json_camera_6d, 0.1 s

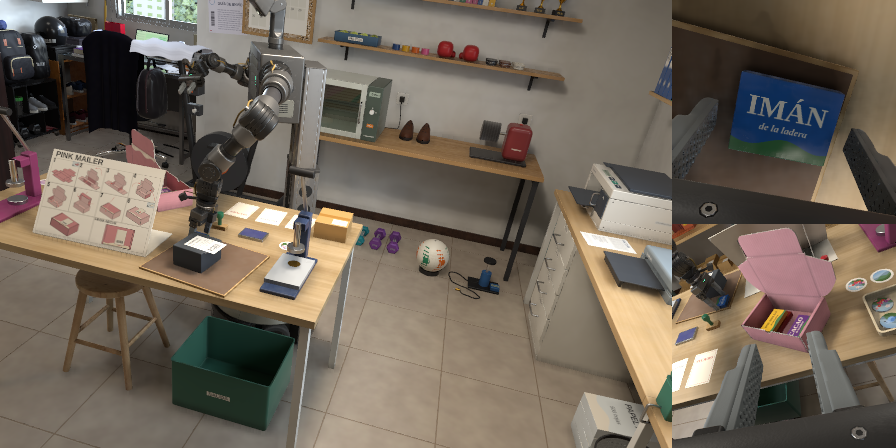R -709 -623 2406, -15 70 -70, -98 -1 19, 34. L -495 41 1859, -30 84 46, 33 -36 87, 93. Base. Camera 914, 13 -90 -42
{"right": {"position": [-0.709, -0.623, 2.406], "rotation": [-0.126, -0.713, -0.690, -0.981, -0.015, 0.194], "gripper": 0.034}, "left": {"position": [-0.495, 0.041, 1.859], "rotation": [-0.897, -0.410, 0.167, 0.329, -0.365, 0.871], "gripper": 0.093}, "base": [0.000, 0.000, 0.000]}

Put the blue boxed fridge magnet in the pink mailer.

{"right": {"position": [-0.708, -0.623, 2.407], "rotation": [-0.126, -0.714, -0.689, -0.981, -0.014, 0.194], "gripper": 0.034}, "left": {"position": [-0.495, 0.045, 1.862], "rotation": [-0.896, -0.411, 0.167, 0.329, -0.363, 0.872], "gripper": 0.093}, "base": [0.000, 0.000, 0.000]}
